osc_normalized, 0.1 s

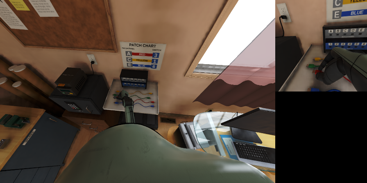R 643 35 34, 32 54 -78, 86 -51 0, 1, tips 20 40 149, 22 69 150, 8 52 82, -14 49 72. Head -15 54. Camera 102 -19 826, 57 -16 -81, -26 -96 0

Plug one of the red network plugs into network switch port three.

[0.010, -0.037, 0.038, 0.002, -0.001, -0.088, 1.00, -0.006, -0.007, 0.000, -0.006, 0.007, 0.001, 0.000, 0.001, -0.008, 0.000, 0.002, -0.006, 0.000, 0.000]
